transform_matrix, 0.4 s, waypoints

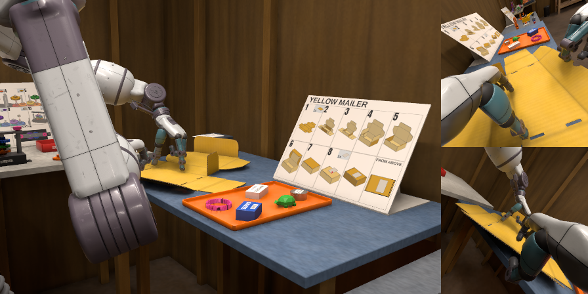R 494 -22 34, 46 9 -88, 87 17 47, 29, tips 24 24 133, 25 93 135, 8 55 93. L 702 29 30, -17 1 -99, -4 100 1, 69, tips 22 6 154, 23 -113 157, 9 -54 93. Base. Camera -427 -907 362, 83 53 -19, 54 -84 0
right matrix: -0.193 0.867 0.459 0.494 0.981 0.171 0.091 -0.022 0.000 0.468 -0.884 0.034; gripper: 0.029; thumb: 0.024 0.024 0.133; index: 0.025 0.093 0.135; middle: 0.008 0.055 0.093
left matrix: -0.985 -0.037 -0.169 0.702 -0.038 0.999 0.005 0.029 0.169 0.012 -0.986 0.030; gripper: 0.069; thumb: 0.022 0.006 0.154; index: 0.023 -0.113 0.157; middle: 0.009 -0.054 0.093
base: 0.000 0.000 0.000

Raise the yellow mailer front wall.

right matrix: -0.193 0.872 0.450 0.492 0.981 0.172 0.088 -0.022 -0.001 0.459 -0.888 0.032; thumb: 0.023 0.024 0.132; index: 0.024 0.092 0.135
left matrix: -0.911 -0.374 -0.173 0.673 -0.381 0.925 0.007 0.028 0.157 0.072 -0.985 0.032; gripper: 0.084; thumb: 0.022 0.013 0.152; index: 0.022 -0.129 0.153
